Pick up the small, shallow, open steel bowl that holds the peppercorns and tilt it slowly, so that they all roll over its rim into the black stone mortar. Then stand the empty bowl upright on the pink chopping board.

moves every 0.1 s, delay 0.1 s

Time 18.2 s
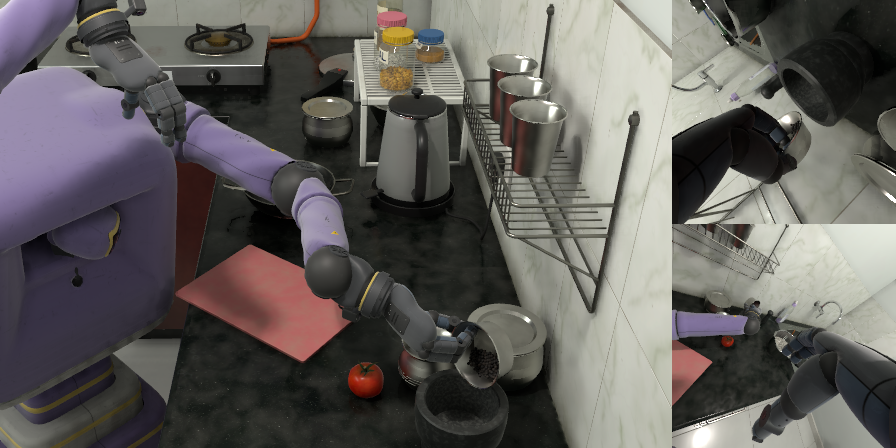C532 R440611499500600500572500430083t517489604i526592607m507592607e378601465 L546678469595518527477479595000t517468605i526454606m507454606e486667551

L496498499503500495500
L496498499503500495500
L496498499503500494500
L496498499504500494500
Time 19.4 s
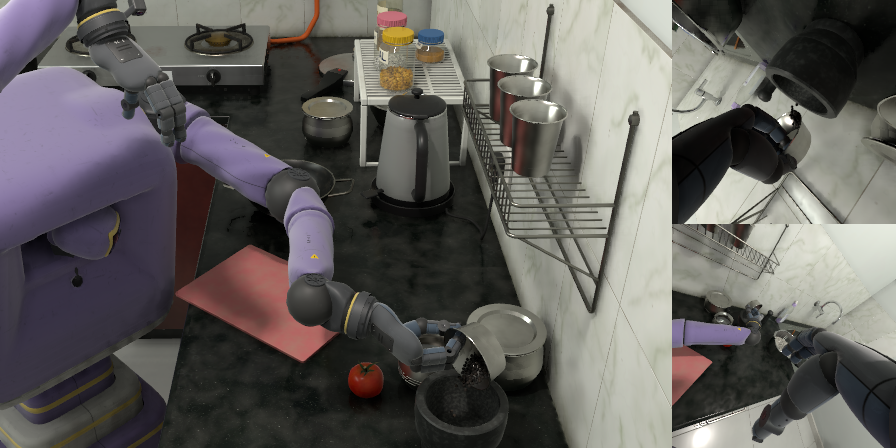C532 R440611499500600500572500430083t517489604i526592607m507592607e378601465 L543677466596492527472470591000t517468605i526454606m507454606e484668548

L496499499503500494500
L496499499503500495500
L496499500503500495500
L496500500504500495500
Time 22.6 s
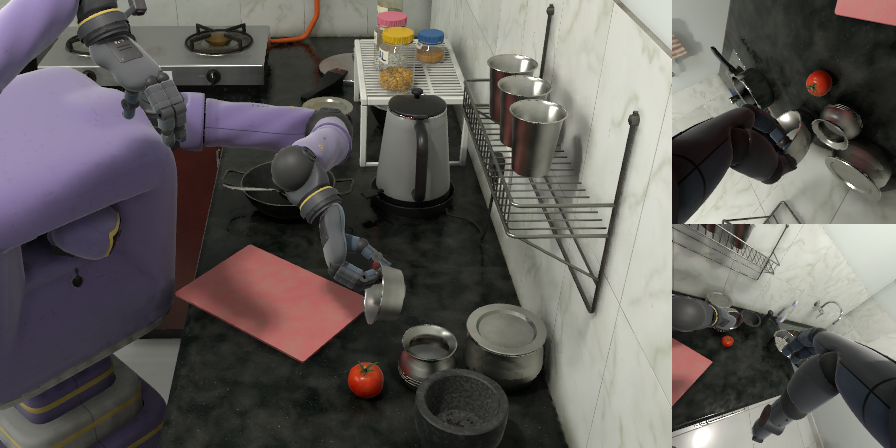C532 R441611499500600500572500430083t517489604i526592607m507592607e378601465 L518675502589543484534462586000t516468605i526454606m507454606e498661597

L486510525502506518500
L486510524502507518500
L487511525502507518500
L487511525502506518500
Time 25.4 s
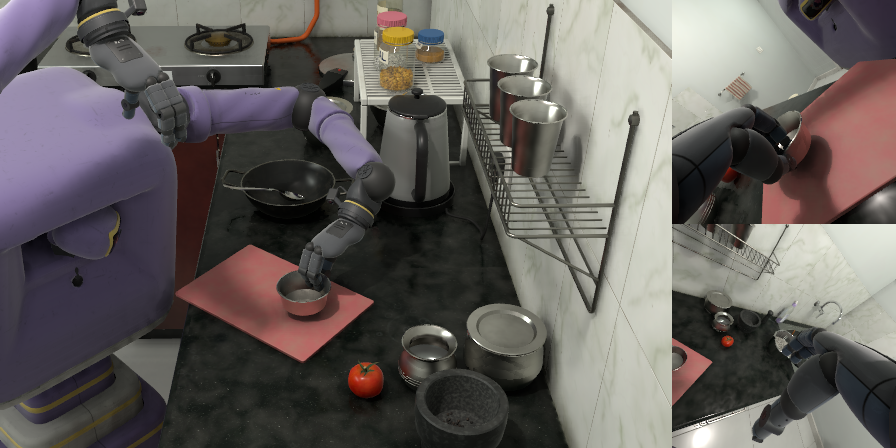C532 R441611499500600500572500430083t517489604i526592607m507592607e378601464 L494708540482596477558529576000t516468605i526454606m507454606e487665631

L498504500
L498504500e501499498
L499504500
L500503500
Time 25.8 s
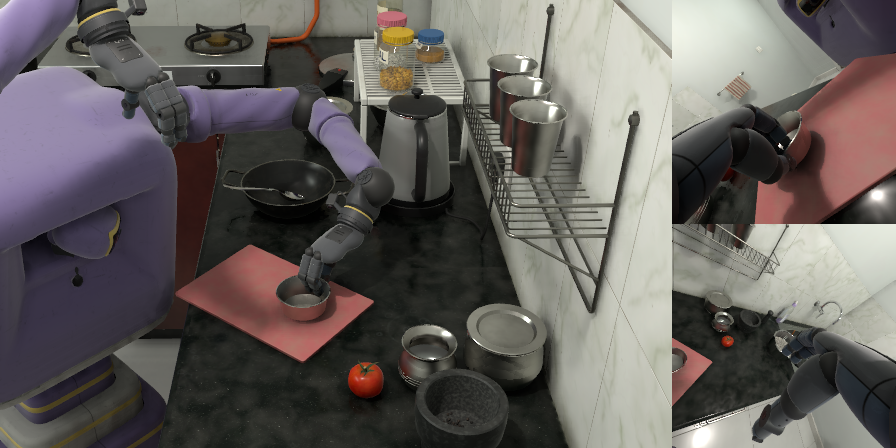C532 R441611499500600500572500430083t517489604i526592607m507592607e378601464 L494711540482596477558529576000t516468605i526454606m507454606e487665631

L499504500
L499498500
L498498500
hold
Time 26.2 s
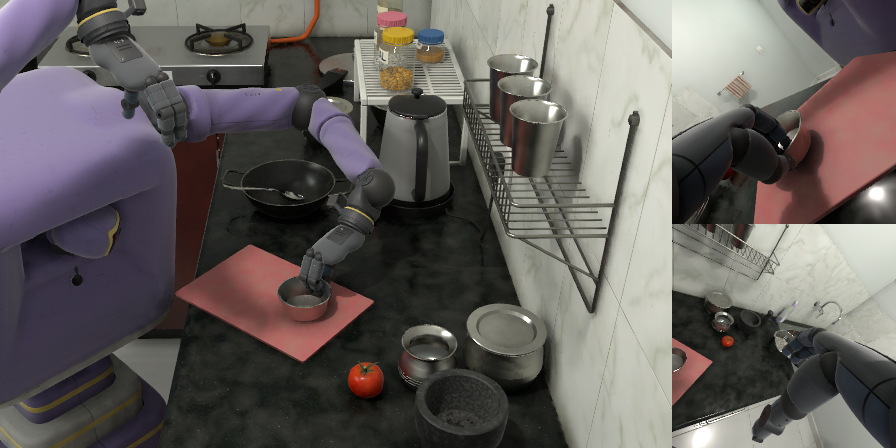C532 R441611499500600500572500430083t517489604i526592607m507592607e378601464 L495711540482596477558529576000t516469605i526454606m507454606e487665631

hold
hold
hold
Lt501481492i500514493m500508496
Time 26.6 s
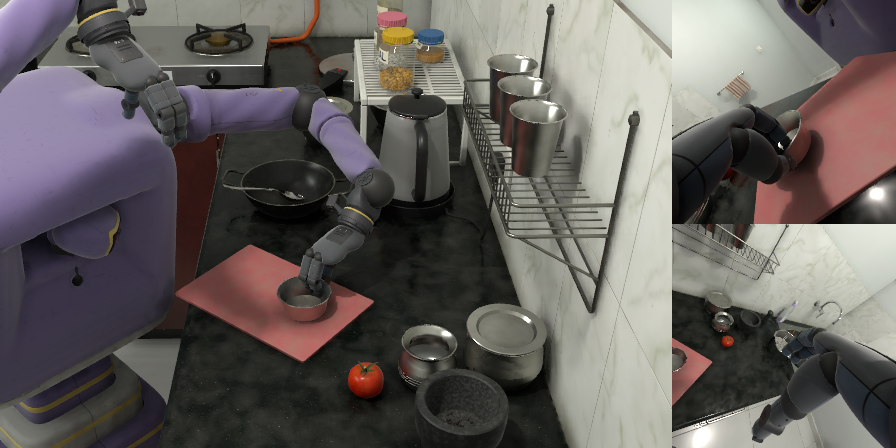C532 R441611499500600500572500430083t517489604i526592607m507592607e378601464 L494711540482596477558529576000t516469605i526454606m507454606e487665631

Lt500494498i500504498m500502499
Lt500501500i500499500m500499500
Lt500503500i500496500m500496500
Lt500505500i500494500m500494500
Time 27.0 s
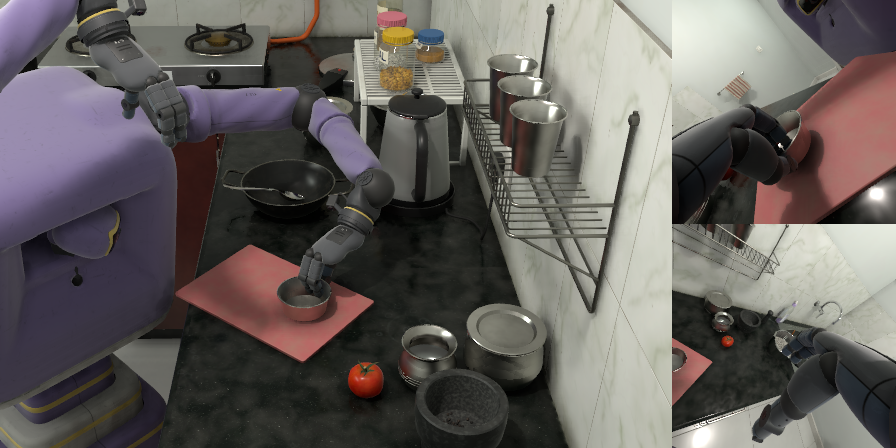C532 R440611499500600500572500430083t517489604i526592607m507592607e378601464 L494711540482596477558529576003t516471605i526452606m507452606e487665631

Lt500516500i500483500m500488500
Lt500513500i500485500m500485500
Lt500509500i500489500m500489500
Lt500502500
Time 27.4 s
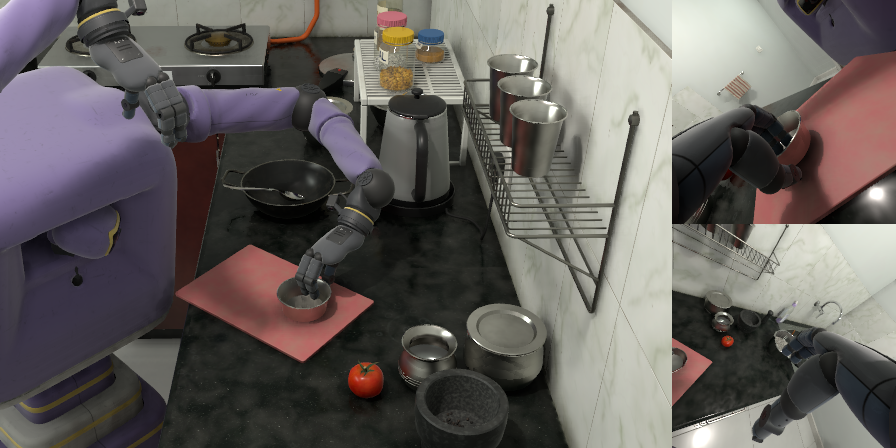C532 R441611499500600500572500430083t517489604i526592607m507592607e378601464 L494711540482596477558529576031t516484605i526437606m507437606e487665631

Li500499500m500499500
hold
hold
L499498500
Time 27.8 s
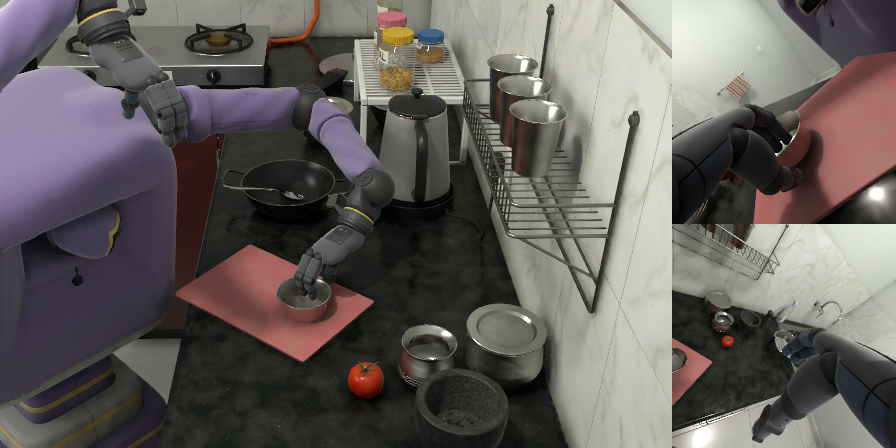C532 R441611499500600500572500430083t517489604i526592607m507592607e378601464 L494711540482596477558529576032t516484606i526436606m507436606e487665631

L499495501
L500491502
L501486503
L501480503
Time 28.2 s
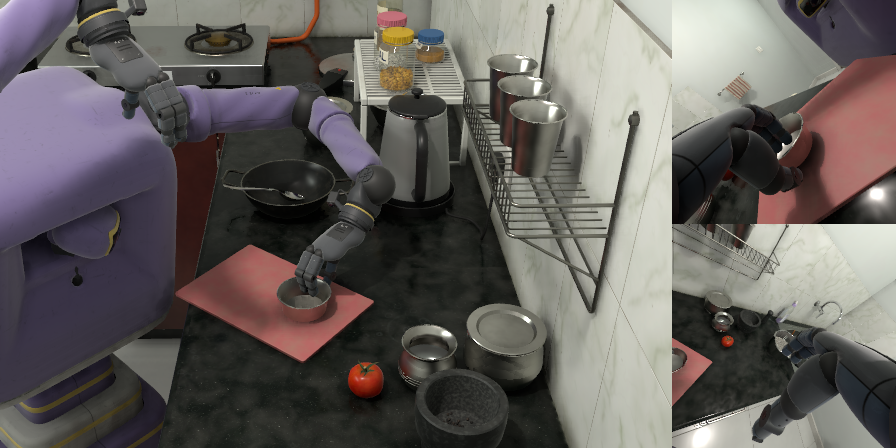C532 R441611499500600500572500430083t517489604i526592607m507592607e378601464 L495708541482596477558529576032t516484606i526436606m507436606e487664631

L501473503
L501467503
L500462502
L499460501
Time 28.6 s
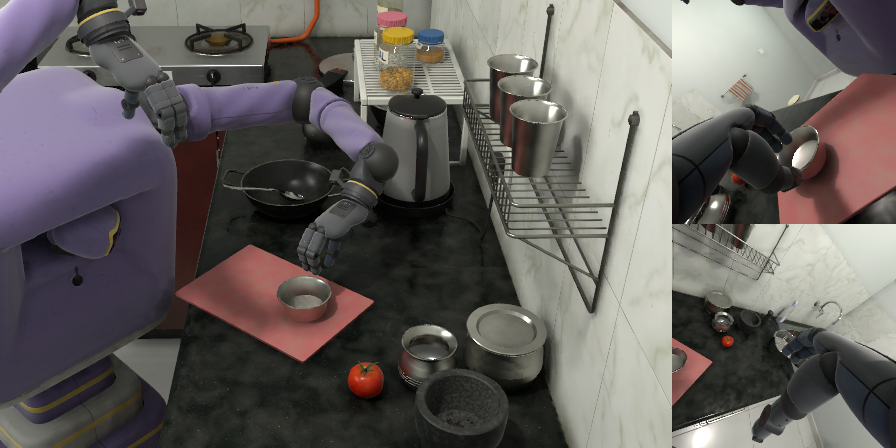C532 R441611499500600500572500430083t517489604i526592607m507592607e378601464 L496697542482596477558529576032t516484606i526436606m507436606e486662632

L498463501
L498469500
L498477500
L499486500
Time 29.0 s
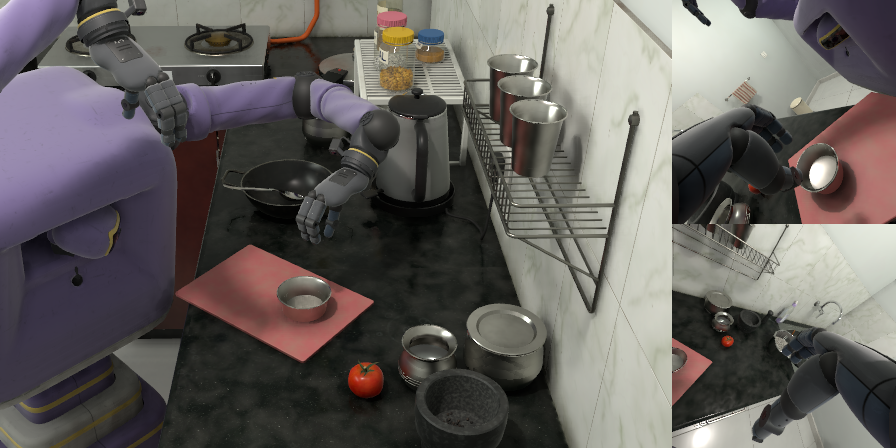C532 R440611499500600500572500430083t517489604i526592607m507592607e378601464 L496683542482596477558529576032t516484606i526436606m507436606e487659632

L499493500
hold
hold
hold
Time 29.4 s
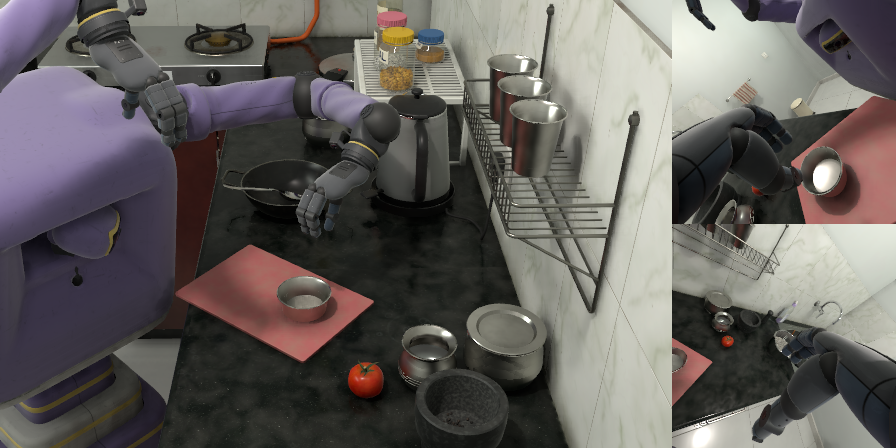C532 R441611499500600500572500430083t517489604i526592607m507592607e378601464 L496681542482596477558529576032t516484606i526436606m507436606e487659631

hold
hold
L499499499
hold
